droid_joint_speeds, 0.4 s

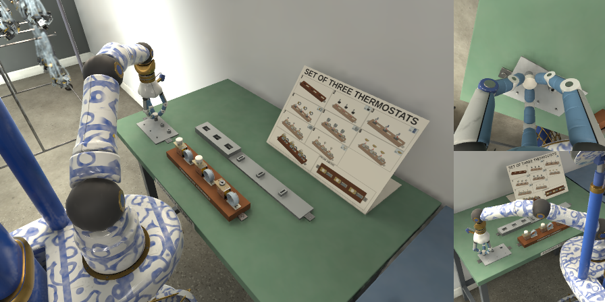R joints -72 59 -17 53 16 70 138, 323 565 891, 0 1 -100, 18 -98 -1, 20, tips 0 -17 147, 16 10 146, -15 9 147. Torso joints 512. Base. Camera 124 -490 1559, 34 68 -65, 89 -46 -2

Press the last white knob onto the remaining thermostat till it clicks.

[0.01, -0.28, -0.03, 0.21, -0.04, 0.07, -0.07, 0.96, 0.000, 0.000, 0.000, 0.000, 0.000, 0.000, 0.000, 0.000, 0.000, 0.000, 0.000, 0.000, 0.000]
